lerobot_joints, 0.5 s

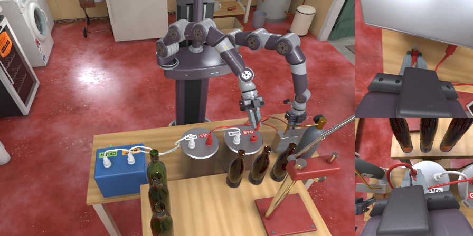R joints -37 38 20 66 -52 23 70, 609 143 1035, 69 13 -71, 18 -98 0, 16. L joints 34 66 -2 87 9 22 -41, 471 453 796, 12 1 -99, 3 -100 -1, 16. Torso joints 715. Base. Camera 1294 -298 1860, -68 9 -72, 14 99 -1
{"right_j1.pos": -37.4, "right_j2.pos": 38.2, "right_j3.pos": 20.0, "right_j4.pos": 65.6, "right_j5.pos": -52.3, "right_j6.pos": 23.5, "right_j7.pos": 69.9, "right_grip.pos": 17, "left_j1.pos": 34.3, "left_j2.pos": 65.8, "left_j3.pos": -1.6, "left_j4.pos": 87.5, "left_j5.pos": 9.3, "left_j6.pos": 22.2, "left_j7.pos": -41.1, "left_grip.pos": 17, "t1.pos": 715.5, "forward.pos": 0.0, "left.pos": 0.0, "turn_left.pos": 0.0}

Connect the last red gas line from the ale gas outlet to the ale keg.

{"right_j1.pos": -37.4, "right_j2.pos": 38.8, "right_j3.pos": 26.3, "right_j4.pos": 61.9, "right_j5.pos": -62.0, "right_j6.pos": 21.4, "right_j7.pos": 79.9, "right_grip.pos": 1, "left_j1.pos": 33.6, "left_j2.pos": 68.8, "left_j3.pos": -3.1, "left_j4.pos": 82.1, "left_j5.pos": 7.6, "left_j6.pos": 25.8, "left_j7.pos": -40.0, "left_grip.pos": 1, "t1.pos": 715.5, "forward.pos": 0.0, "left.pos": 0.0, "turn_left.pos": 0.0}
